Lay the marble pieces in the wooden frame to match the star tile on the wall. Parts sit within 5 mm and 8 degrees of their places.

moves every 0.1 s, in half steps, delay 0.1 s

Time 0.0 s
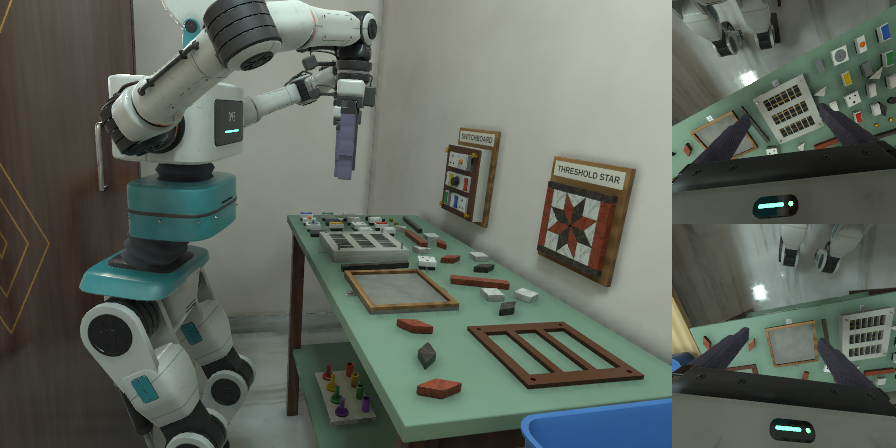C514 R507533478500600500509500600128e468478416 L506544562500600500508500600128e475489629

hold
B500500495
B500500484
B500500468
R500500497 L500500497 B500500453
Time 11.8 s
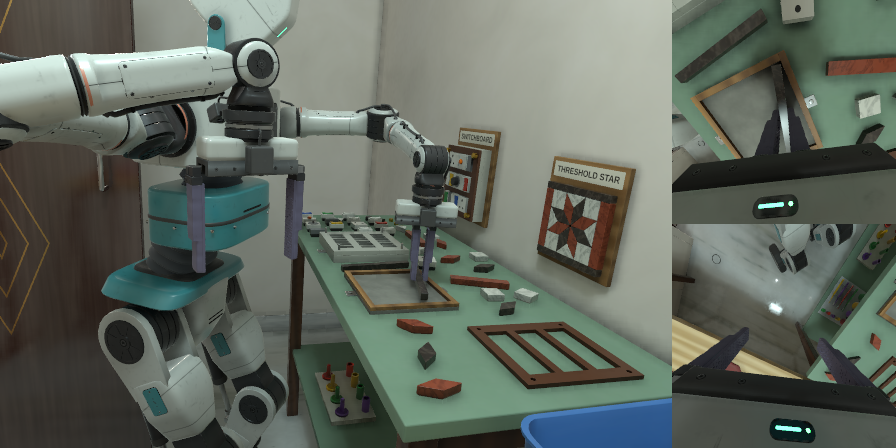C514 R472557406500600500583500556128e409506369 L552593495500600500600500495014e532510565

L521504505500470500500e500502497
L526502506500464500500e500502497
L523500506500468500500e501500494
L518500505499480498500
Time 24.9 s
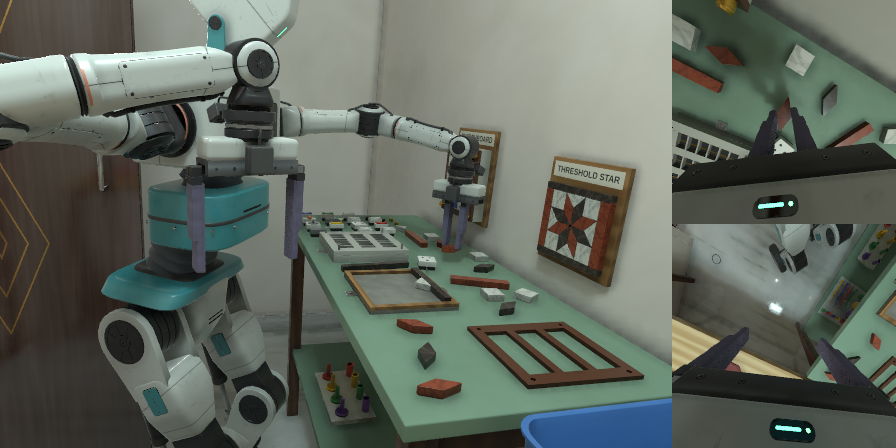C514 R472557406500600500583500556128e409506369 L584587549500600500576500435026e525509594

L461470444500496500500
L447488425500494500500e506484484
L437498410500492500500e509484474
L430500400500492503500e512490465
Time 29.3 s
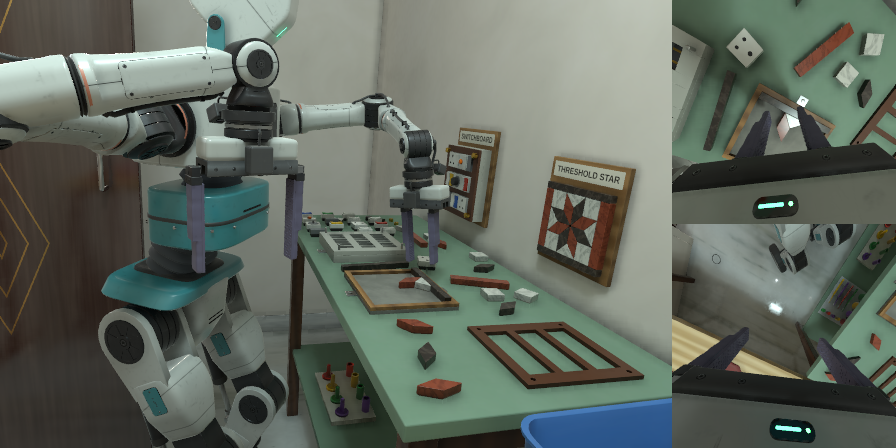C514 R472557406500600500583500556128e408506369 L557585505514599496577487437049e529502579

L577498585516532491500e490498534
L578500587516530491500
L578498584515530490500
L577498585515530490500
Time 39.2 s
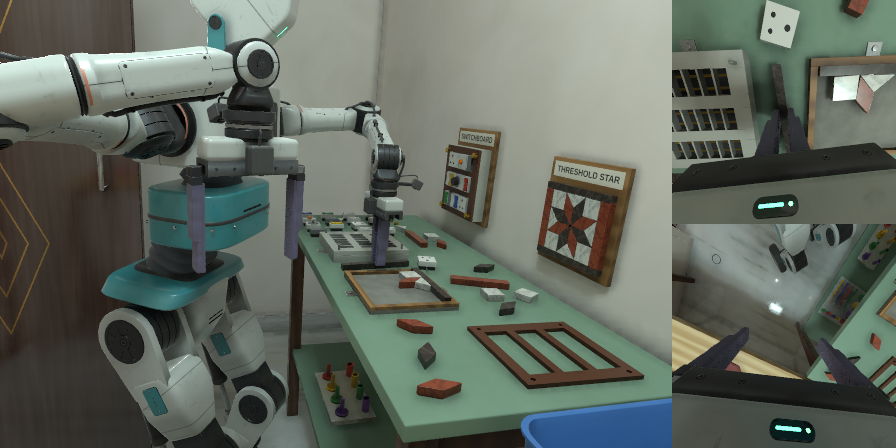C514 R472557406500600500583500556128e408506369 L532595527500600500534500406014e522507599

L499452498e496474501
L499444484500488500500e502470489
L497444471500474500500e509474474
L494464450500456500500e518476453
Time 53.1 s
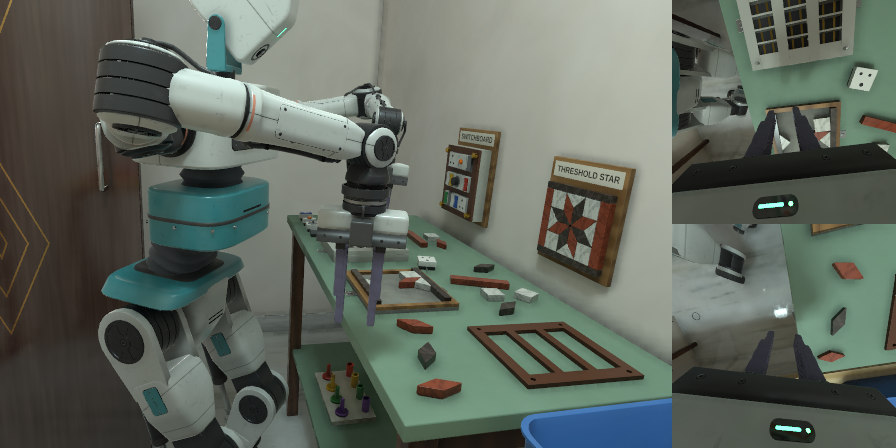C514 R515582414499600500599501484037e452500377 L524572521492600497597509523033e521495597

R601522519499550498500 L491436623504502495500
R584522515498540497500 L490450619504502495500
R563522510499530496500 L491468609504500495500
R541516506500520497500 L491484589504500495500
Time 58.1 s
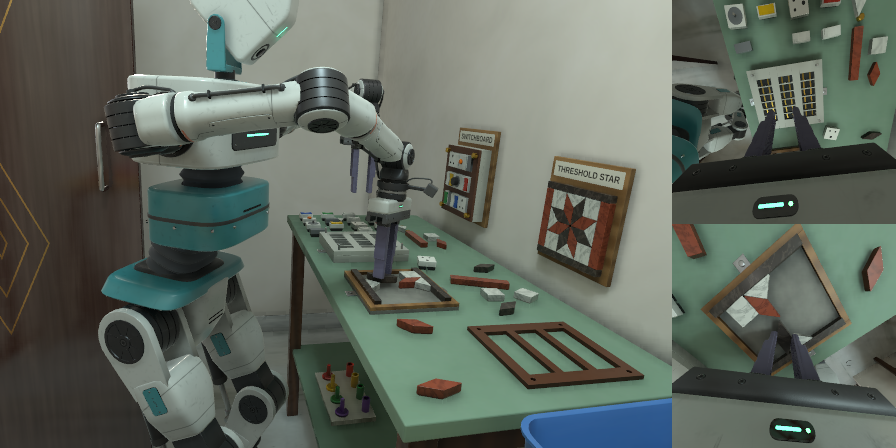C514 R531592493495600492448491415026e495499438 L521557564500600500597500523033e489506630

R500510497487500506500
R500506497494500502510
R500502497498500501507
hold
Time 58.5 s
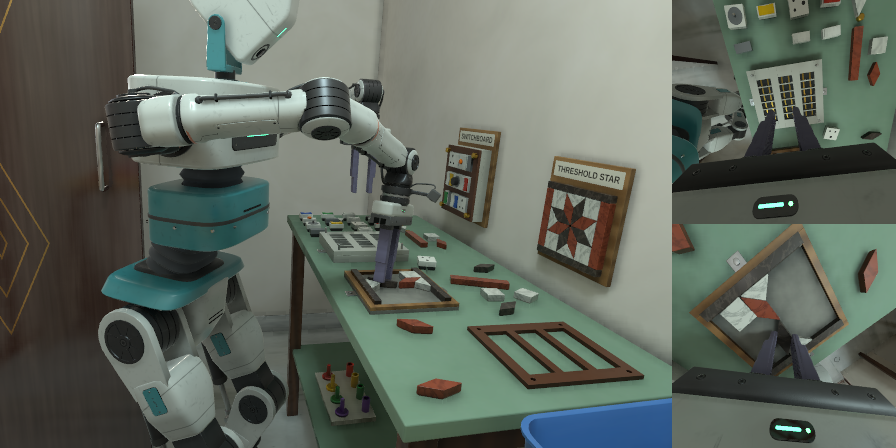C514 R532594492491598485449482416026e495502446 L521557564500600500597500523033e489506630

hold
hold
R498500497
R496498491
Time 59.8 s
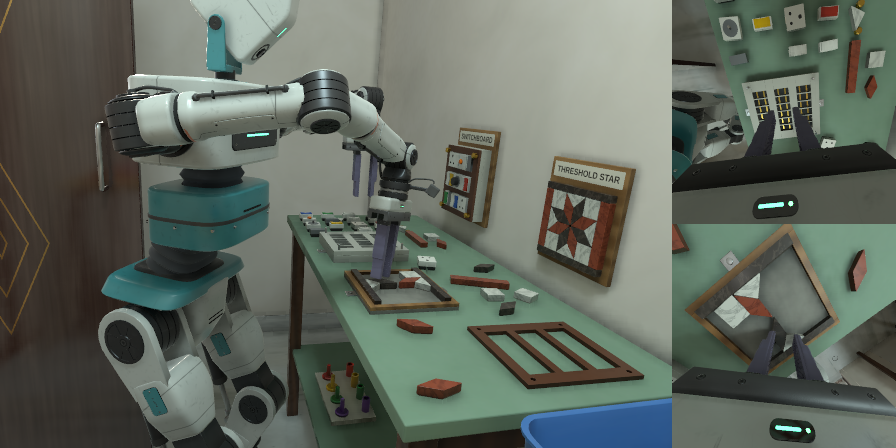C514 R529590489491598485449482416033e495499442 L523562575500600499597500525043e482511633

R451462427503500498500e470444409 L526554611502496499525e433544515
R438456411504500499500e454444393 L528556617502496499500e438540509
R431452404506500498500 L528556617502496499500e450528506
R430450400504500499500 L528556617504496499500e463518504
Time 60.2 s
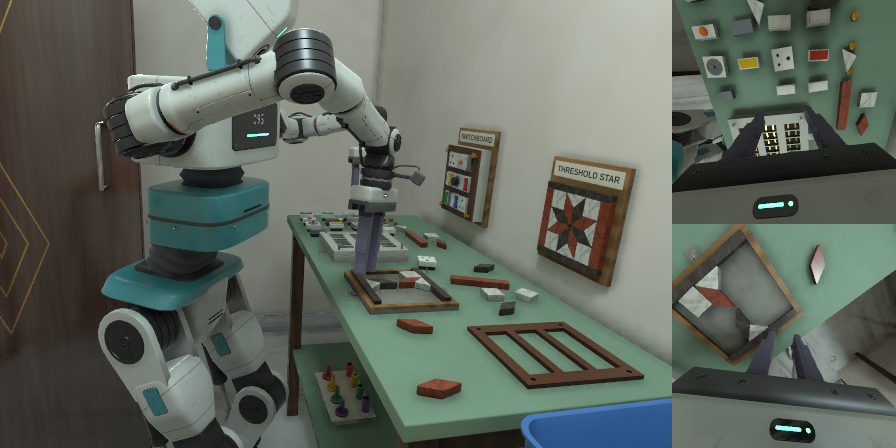C514 R518581472494599488448487415033e488488423 L529575600499600499596501528079e467521637

R430450400504500499500 L530552616503496498500
R429452398504500499500 L529538619502496499500
R429450398504500499500 L528520617502494499500
R429450398503500500500 L529514611e512496499
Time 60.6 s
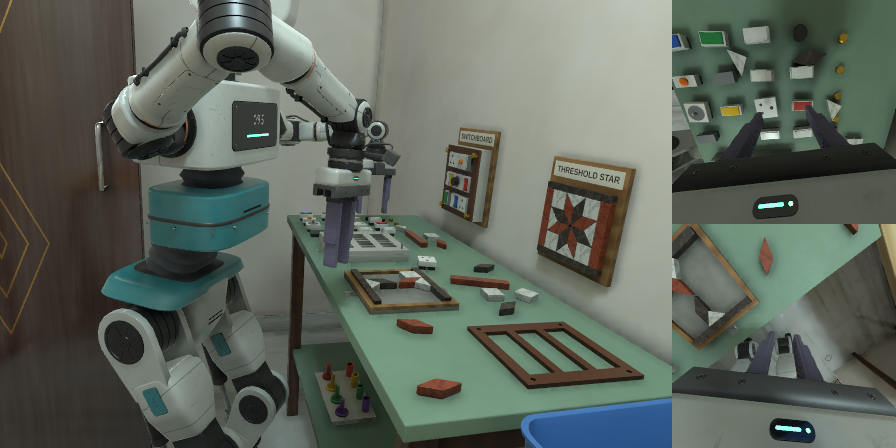C514 R502570450497600493448492415033e469480397 L535584626499600499595501531079e461523638

R429450398503500500500 L529516604503496498500e520498498
R430450400503500500500 L525522585
R430454400503500500500 L517524563503498498500
R431472402504500499500 L513516540502498499500
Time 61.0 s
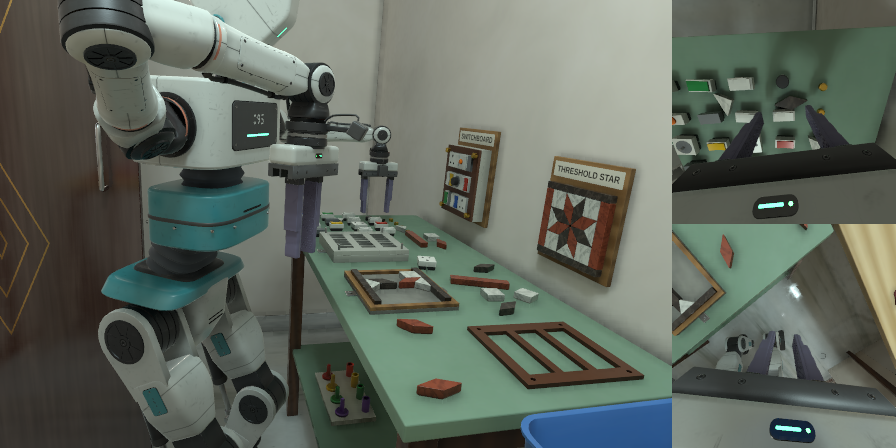C514 R487559428499600497448496414033e440482378 L539589646499600499594501534079e465521638

R436492408 L510508522
R447502425500500500500
R461502444500500500500 L502502503
R476500463
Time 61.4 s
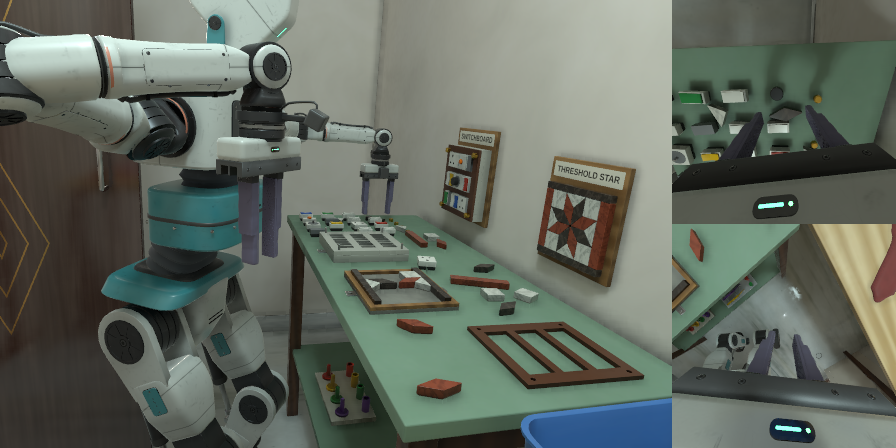C514 R474557410501600500448500414033e414498370 L541591651500600499594501534079e467520637

R487500478500502503500
L502500499
hold
hold
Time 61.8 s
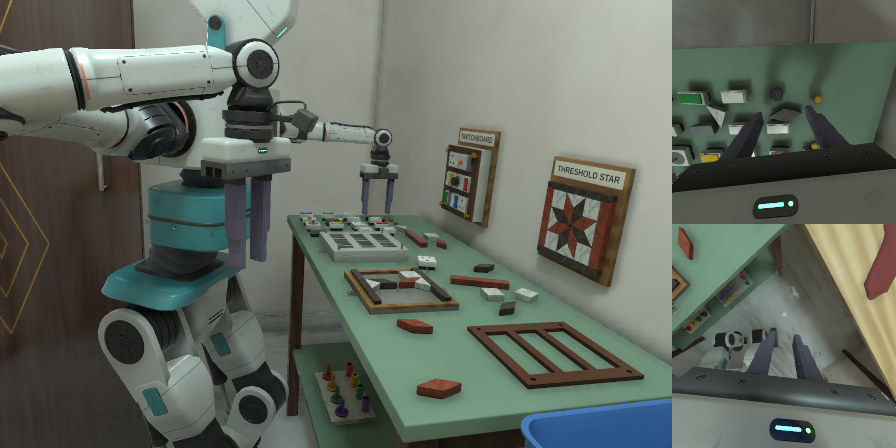C514 R472557406500600500448500415033e408504369 L541591651500600500594500534079e467520637

L502516499
L503528500
R500500500 L501526502
L500516500500500500460
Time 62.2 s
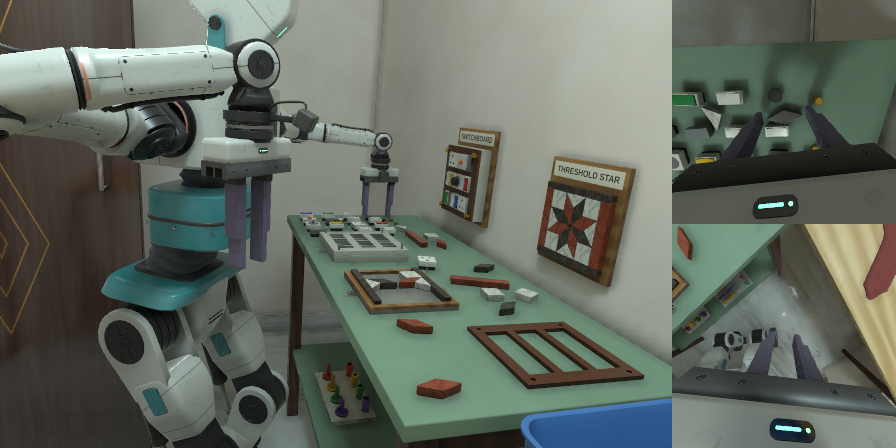C514 R472557406500600500448500415033e408503369 L541595651500600500594500534079e468520637

L502508499500500500460
L500502500500500500460
hold
hold
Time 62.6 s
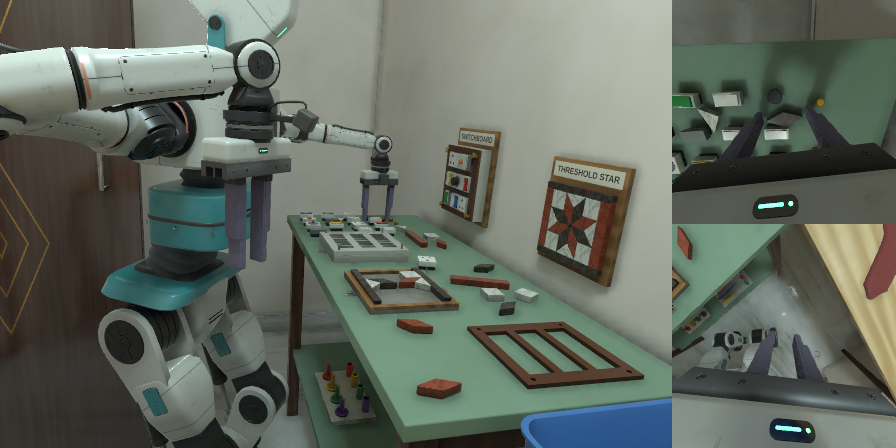C514 R472557406500600500448500415033e408503369 L541596651500600500594500534071e468520637

L502500499500500500490
L500498500500500500490
L500490503500500500490
L497476507
L499454506
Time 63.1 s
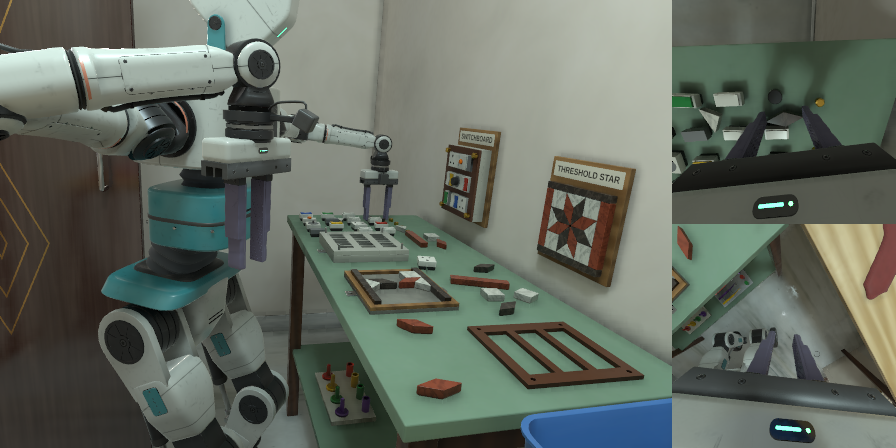C514 R472557406500600500448500415033e408503369 L541596651500600500594500534067e468520637

L500440497
L506446477
L513462456500500500500
L522480433
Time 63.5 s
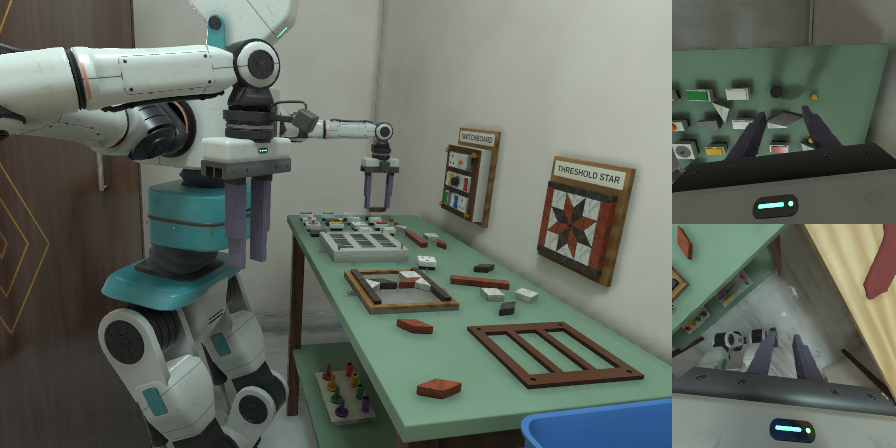C514 R472557406500600500448500415033e408503369 L541584650500600500594500534067e467519637

L525494414
L531500398
L534500391
L535496385
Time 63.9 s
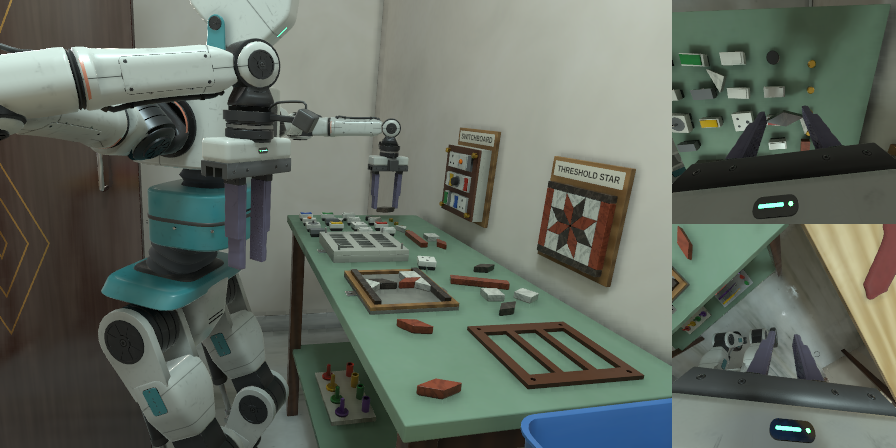C514 R472557406500600500448500415033e408503369 L547582631500600501594500534067e472517636

L535494385
L535496385
Re498500501 L536498387e565470471
L535498385e571468462
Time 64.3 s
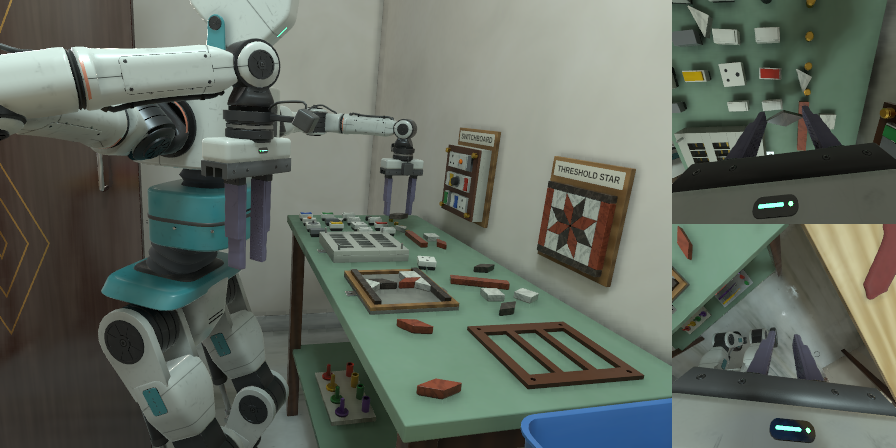C514 R472557406500600500448500415033e408503369 L555581606500600501594500534067e485512632

L536496387e569468456
L532500392e568470450
L531500401e562478449
L525500417e551486454
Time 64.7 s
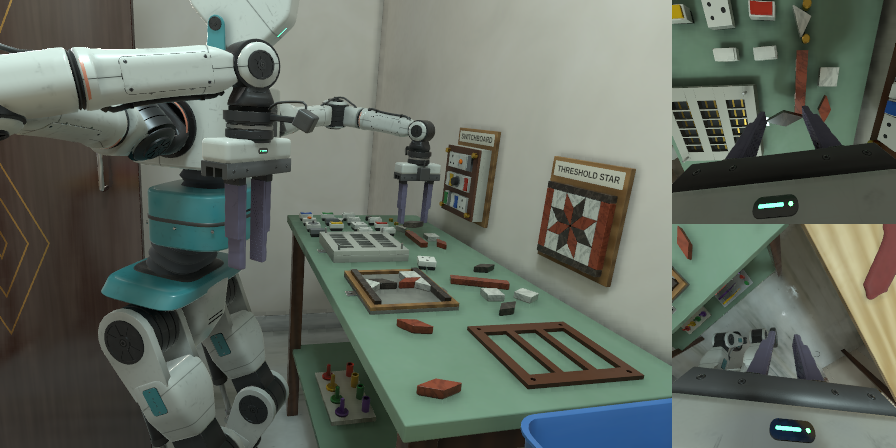C514 R472557406500600500448500415033e408504369 L563581581500600501594500534067e501505622

L520506437
L512536462
L507564478
L503562493
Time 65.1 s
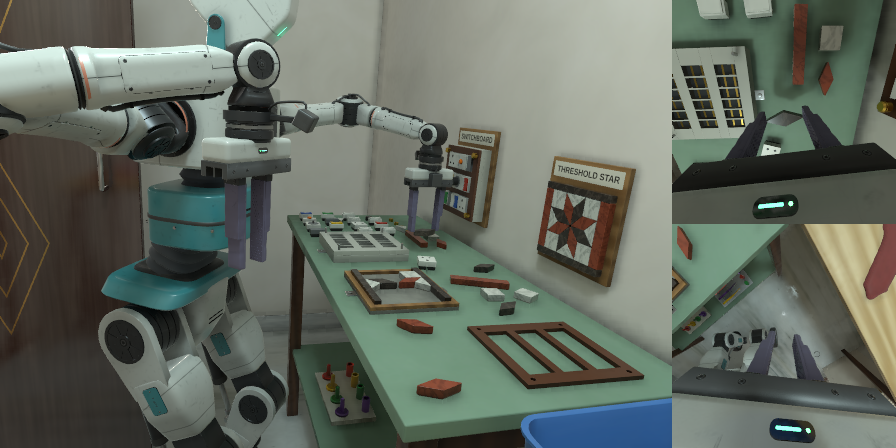C514 R472557406500600500448500415033e408503369 L567584567500600500594500534067e511503614

L502544499
L500526500
L500516500
L500508500
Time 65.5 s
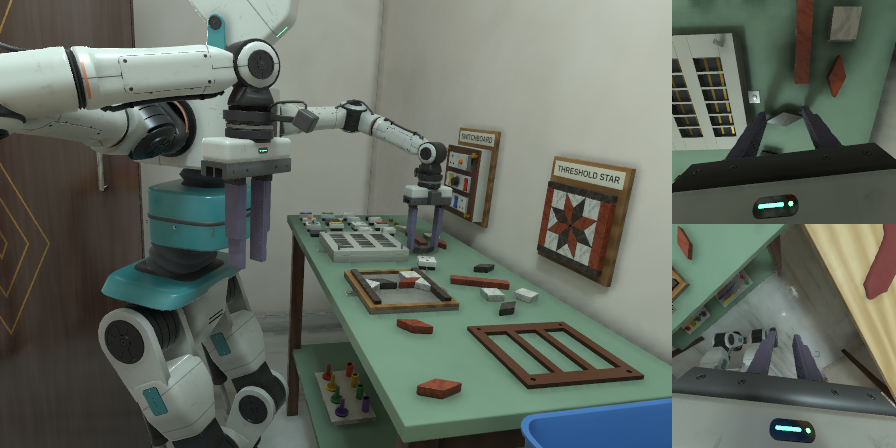C514 R472557406500600500448500415033e408503369 L567595566500600500594500534067e512507612

L500504500500500500512
hold
hold
hold
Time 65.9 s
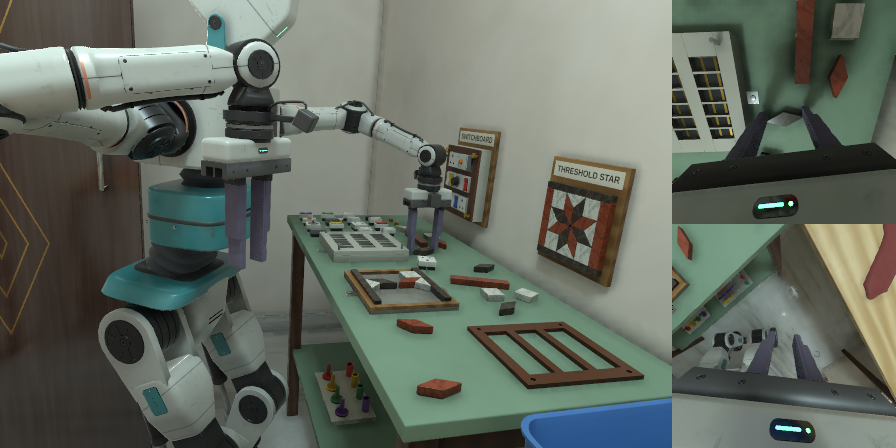C514 R472557406500600500448500415033e408503369 L568596565500600500594500534067e512507612

hold
hold
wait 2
L498480501
L498462501500504500460e495482503
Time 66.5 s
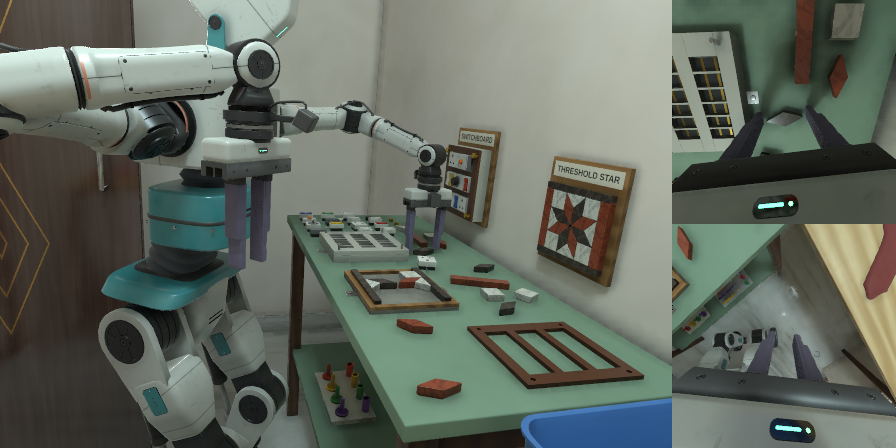C514 R472557406500600500448500415033e408503369 L568596565500600500594500534079e512507612

L500470500500514500460
L502488499500526500460
R500500500 L502498496500544500469
L500500497500560500500
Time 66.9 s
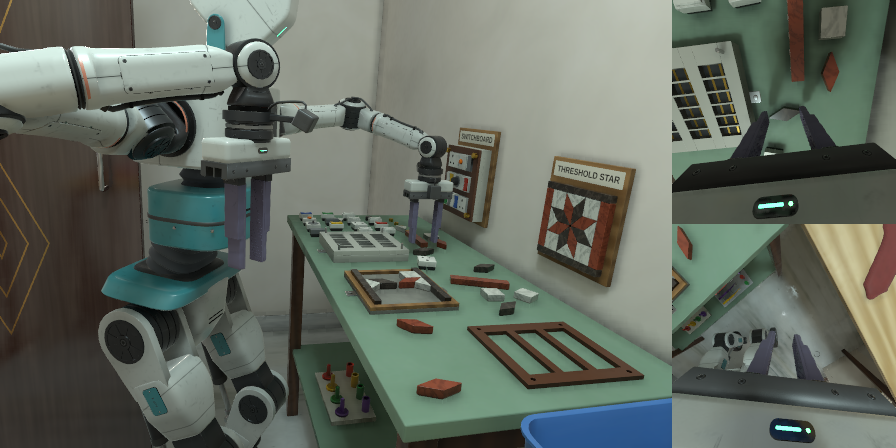C514 R472557406500600500448500415033e408503369 L567591565500600500597500524047e512505613

L502498496500572500500
L502500496500578500500e504496495
L502502496500578500500
L502500496502574499500
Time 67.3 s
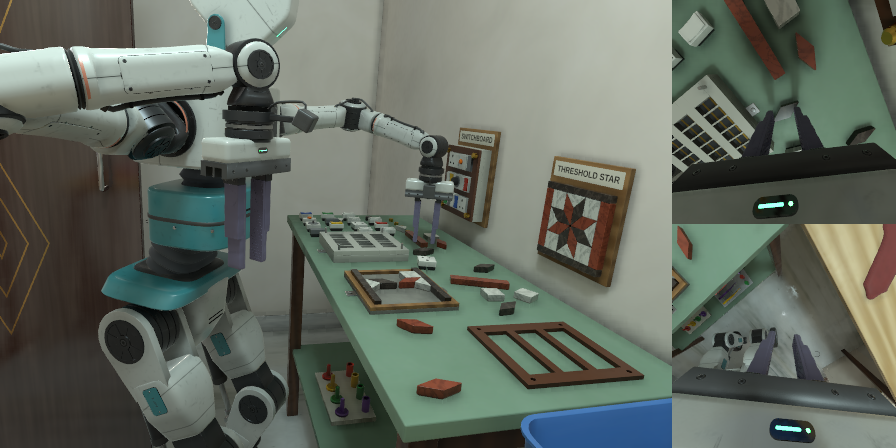C514 R472557406500600500448500415033e408503369 L568591565500600500596500472037e512505612

L500500497502562499500
L500500497500546500500
L499502498500528500500
L499502498500514500500
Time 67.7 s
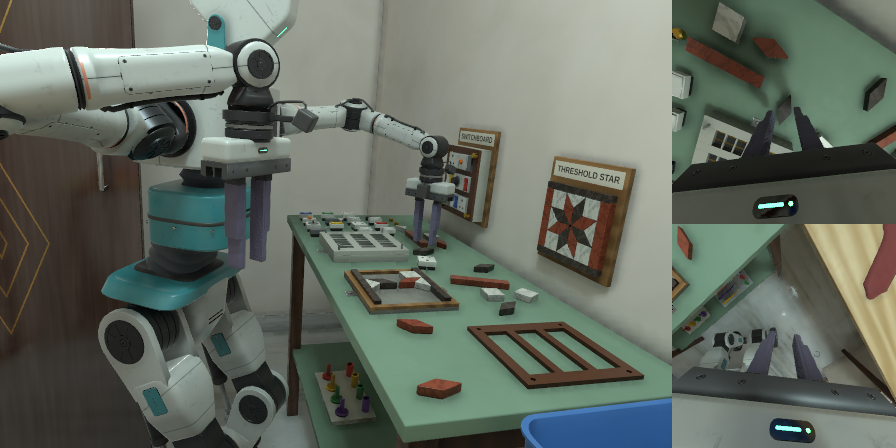C514 R472557406500600500448500415033e408503369 L568591564500600500572500431037e513506612

L500502500500506500500
hold
hold
hold
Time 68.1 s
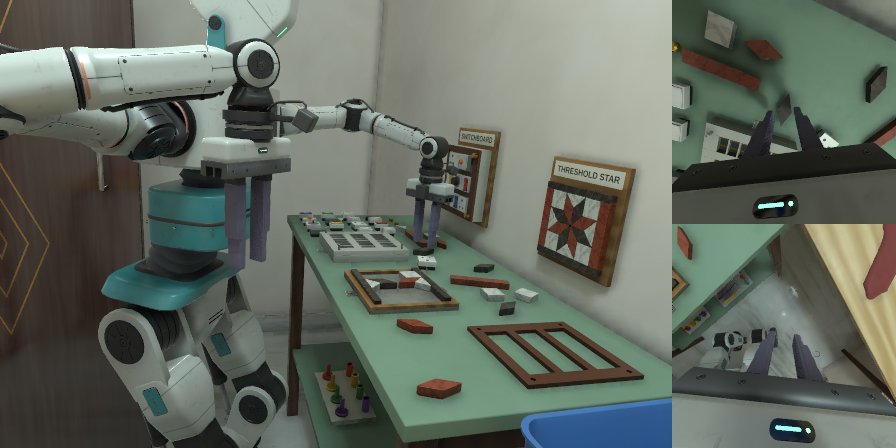C514 R472557406500600500448500415033e408503369 L568591564500600500567500426037e513506612

hold
L502514499
L502526499
L502524499
L500516500500500500463
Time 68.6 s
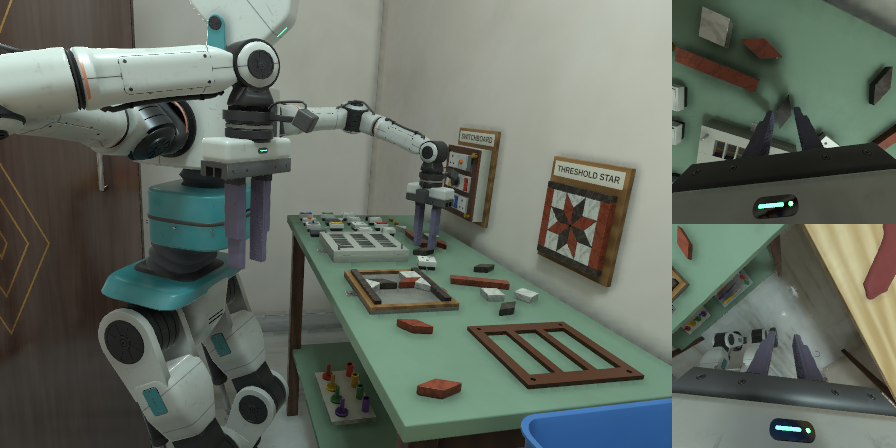C514 R472557406500600500448500415033e408503369 L568595564500600500567500426037e513507611

hold
hold
hold
hold
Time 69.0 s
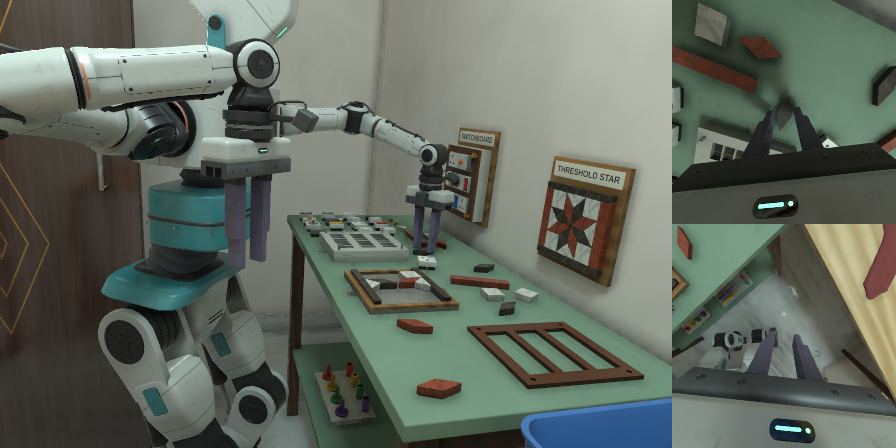C514 R472557406500600500448500415033e408503369 L568596564500600500567500426034e514508611

hold
L500498500
L500488500
L500476500
L500464500e495482503
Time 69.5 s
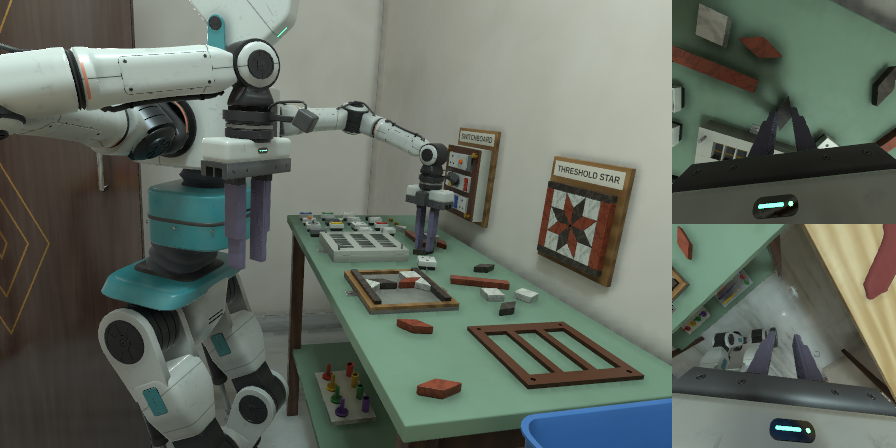C514 R472557406500600500448500415033e408503369 L568595564500600500567500426026e513508611

L499454498
L494444485500494500500
L485444469500484500500
L474466445500474500500
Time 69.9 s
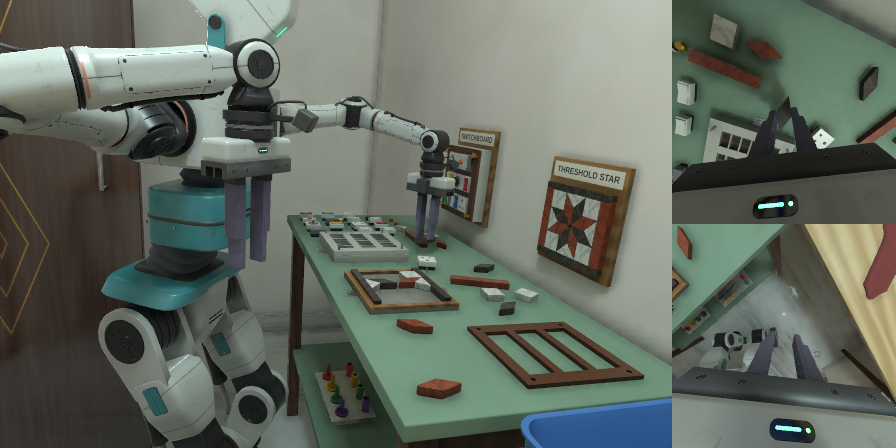C514 R472557406500600500448500415033e408503369 L568585562500600500569500428026e512504612

L466490426500464503500e519484472
L461500413500458503500e525484463
L458500405500454500500e530486455
L455500400500452500500e533488445
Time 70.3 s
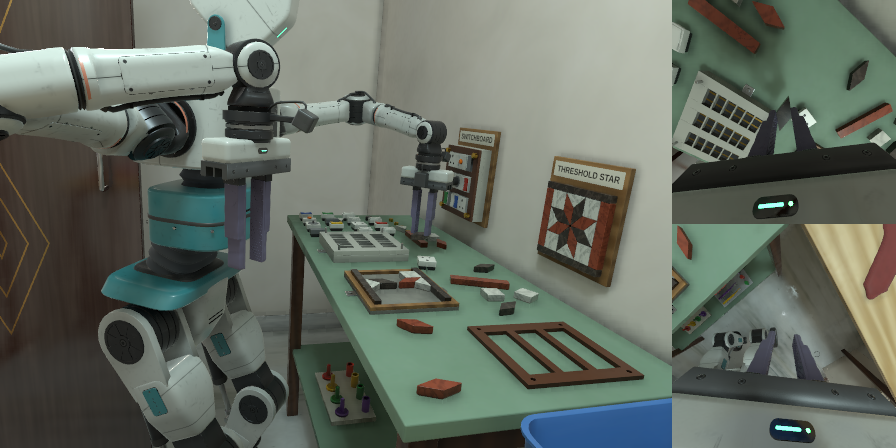C514 R472557406500600500448500415033e408503369 L561580547500600500585500448026e516500606

L456500399498452501500e532486438
L457500401498450501500e528484439
L456502402498450501500e526484433
L456514406497454500500
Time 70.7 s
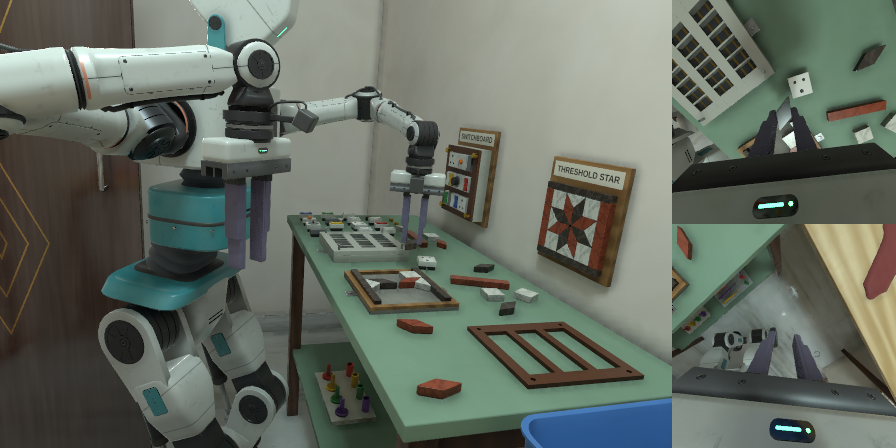C514 R472557406500600500448500415033e408503369 L551581525500600501598500482026e523497592

L461528413500456500500
L468532427500464500500
L477528446498474501500
L484518467497484500500
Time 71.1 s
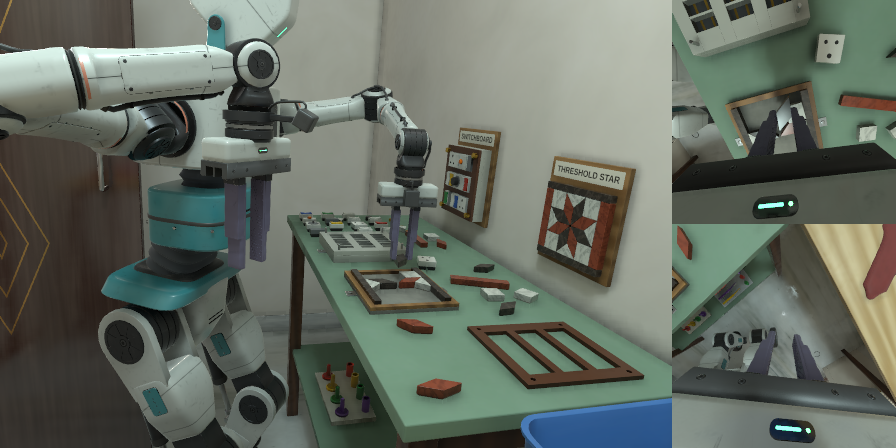C514 R472557406500600500448500415033e408503369 L543586506500600501599500514026e529497576

L493510483499490498500
L497504492
hold
L500500500498500501500
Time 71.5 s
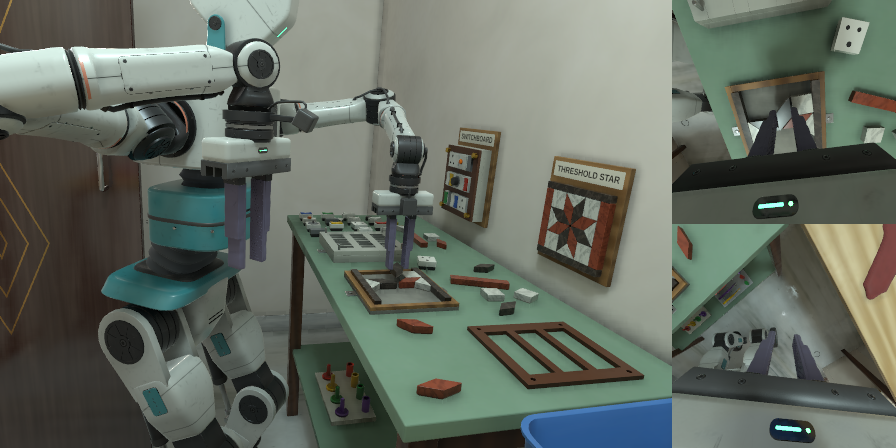C514 R472557406500600500448500415033e408503369 L540588501500600500597499523026e530499571

hold
hold
hold
hold
L500510500501500492500
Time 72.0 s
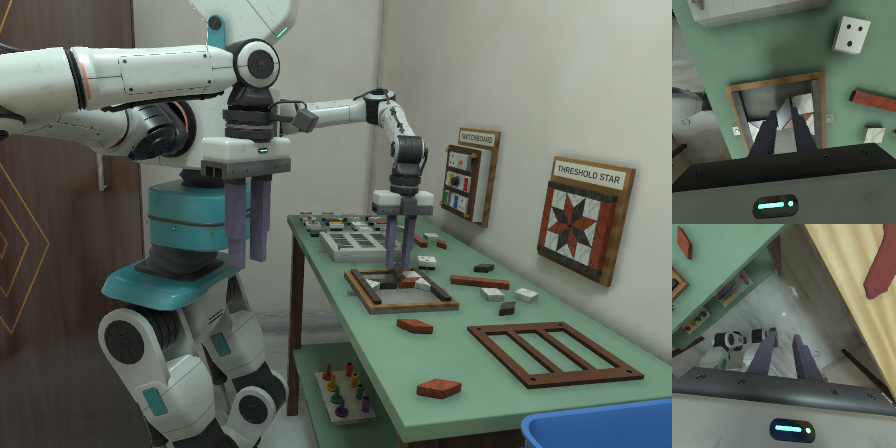C514 R472557406500600500448500415033e408503369 L540589501500600500597500523026e530499572

L499520498504500485500
L501520494506500481500e501488473
L504516492505500482500
L504510492502500486500
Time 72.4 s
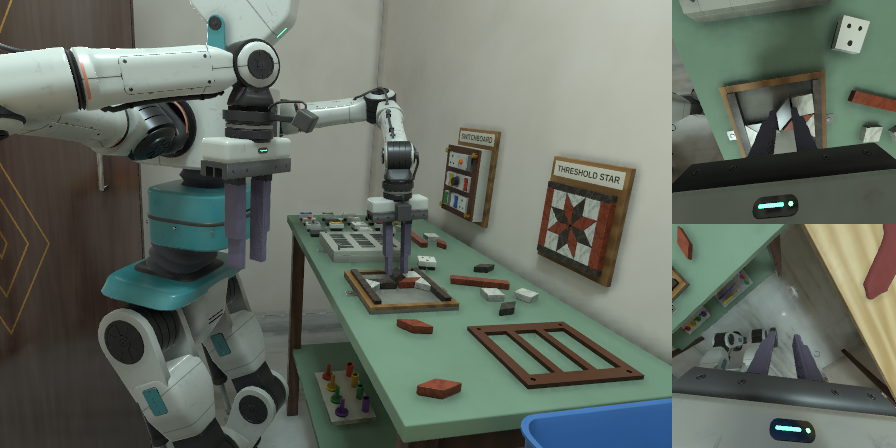C514 R472557406500600500448500415033e408504369 L540592500510600502597490523026e530498568

L502506496501500494510
L500502500502500499507
L500500500500500500500
L500500500
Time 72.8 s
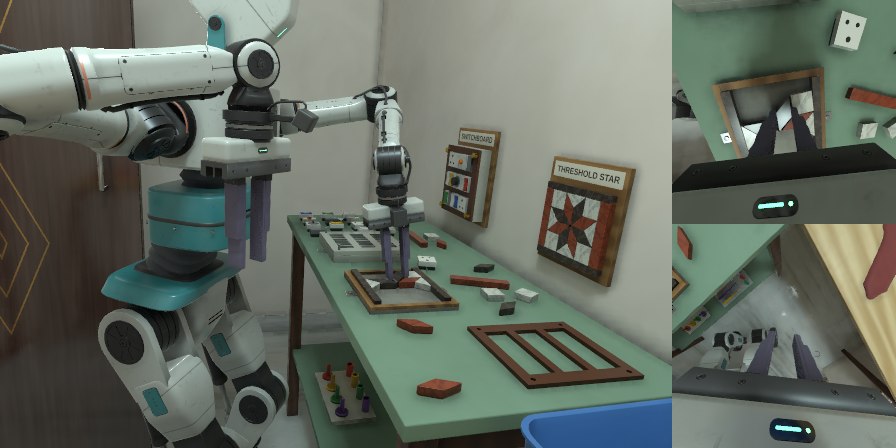C514 R472557406500600500448500415033e408504369 L541593499516599504596484523028e530497565

hold
L504500502
L510500503
hold
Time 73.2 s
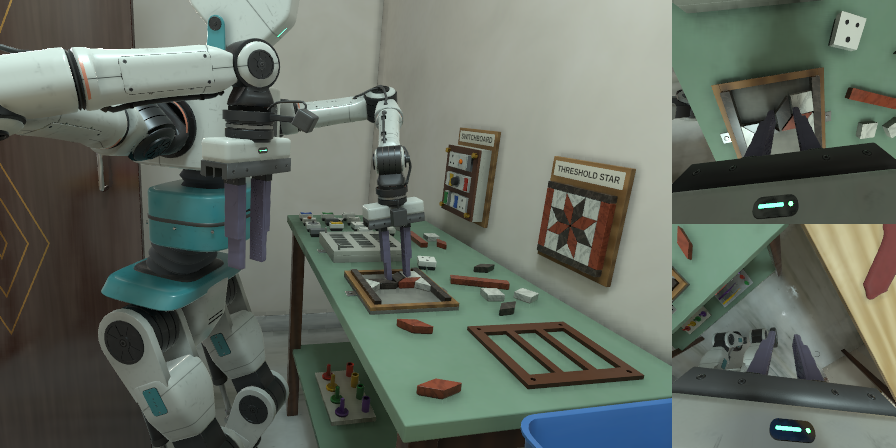C514 R472557406500600500448500415033e408504369 L541593499516599504596484523033e530497566

hold
hold
L500490500
L500480503500498500516
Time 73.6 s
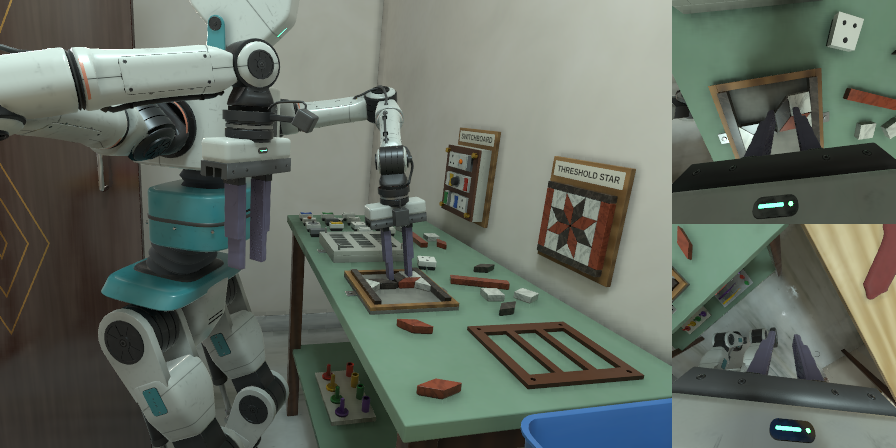C514 R472557406500600500448500415033e408504369 L542593499516599504596484523033e530498566

L504466517500492500500
L512458535498486501500
L521468558497476502500e488484562
L531486579495466503500e484492575
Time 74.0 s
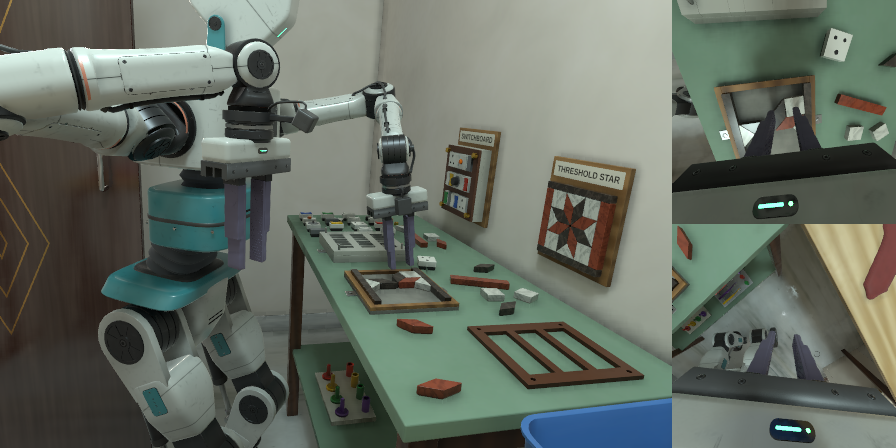C514 R472557406500600500448500415033e408504369 L543586503515599504595484529037e529494571

L536496594494460502500e478500584
L541500603494456502500e471508591
L541496608494454502500e466512587
L540494609496454501500e461510584
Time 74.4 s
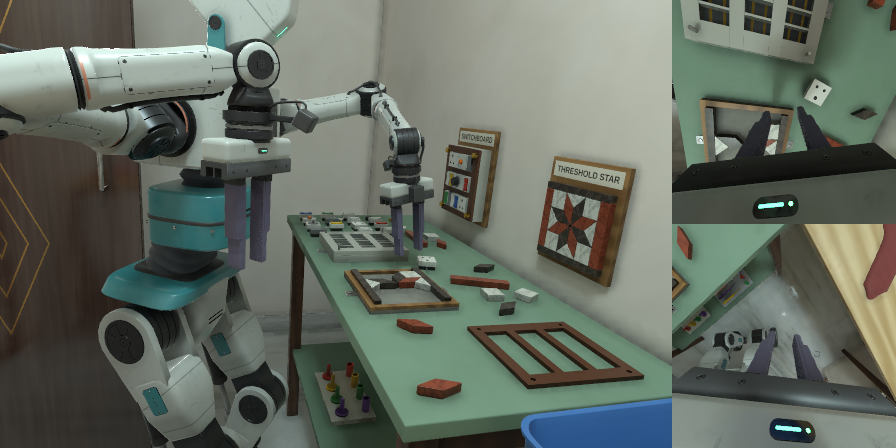C514 R472557406500600500448500415033e408503369 L551585523512599503582488556049e524494590

L541494608496456501500e458512576
L541498608494456499500e456516570
L541500608494454499500e458518561
L541498608496454498500e459518553
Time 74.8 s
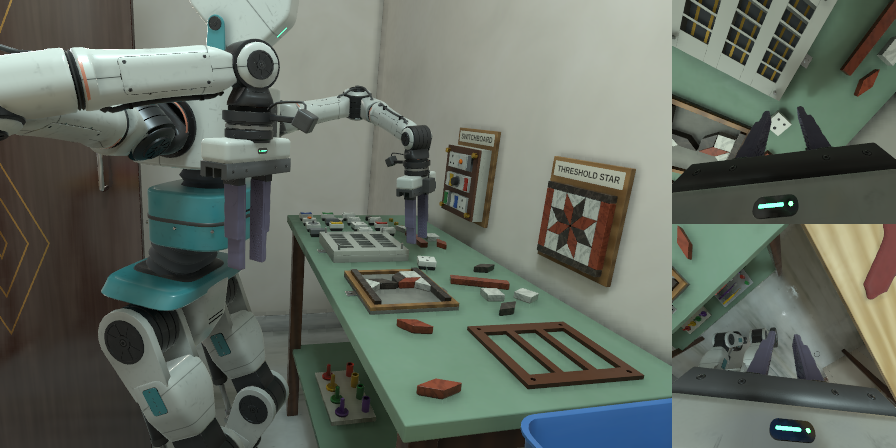C514 R472557406500600500448500415033e408504369 L560584548511599502558492581049e514497608

L541500608496456498500e462516544
L541500608495456496500
L541500608495454496500
L540502606495456496500
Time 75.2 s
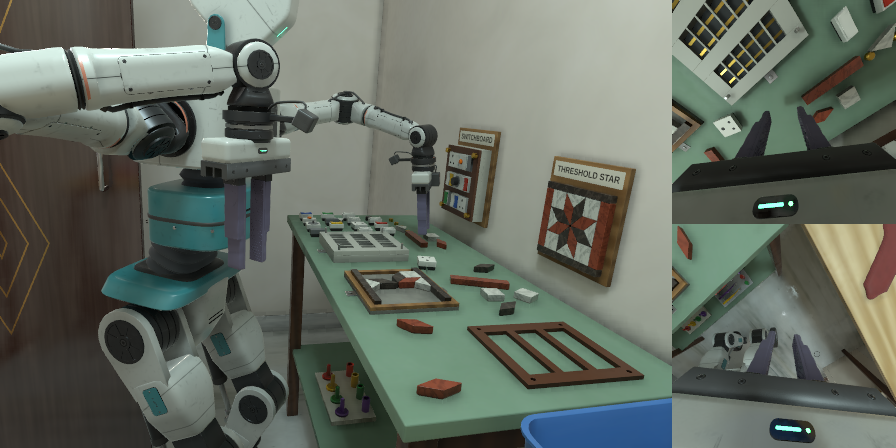C514 R472557406500600500448500415033e408503369 L569583572512599501526496596049e505502619

L539512602497458495500
L538522596499460496500
L531526579499468496500
L521526558499476496500
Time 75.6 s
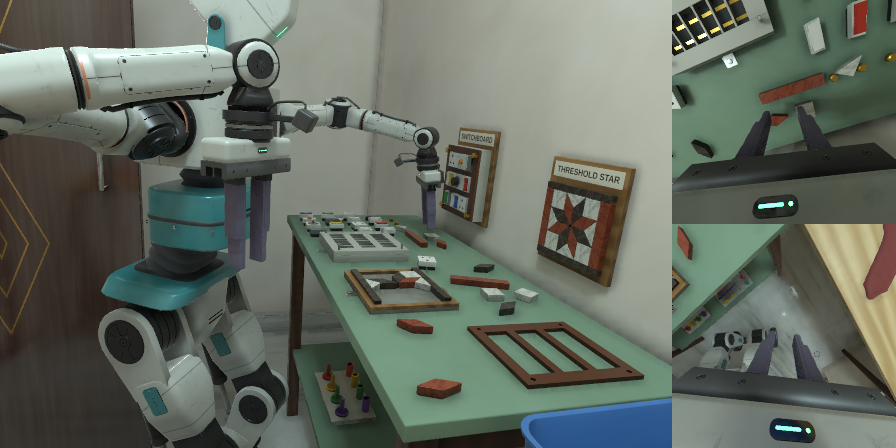C514 R472557406500600500448500415033e408503369 L578586595514599502493499600049e501506623

L514518537499484496500
L508510519499492498500
L505504507500496500500
hold
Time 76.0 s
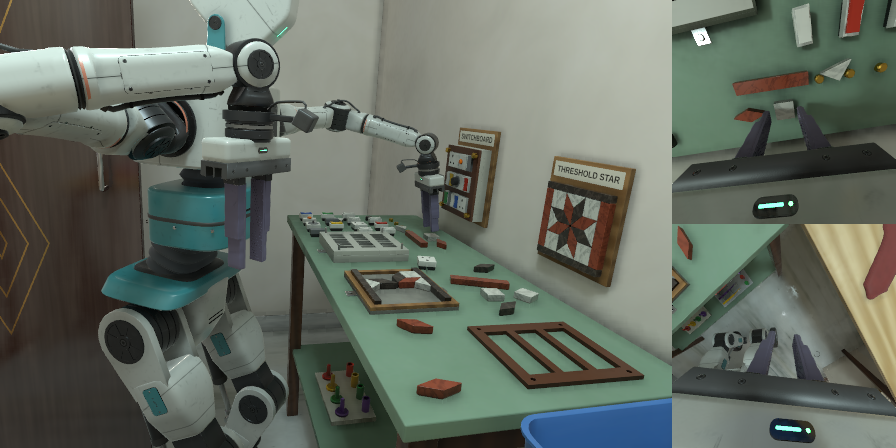C514 R472557406500600500448500415033e408503369 L581590604515599503480500598049e500507623

L500500500
hold
hold
L500514500
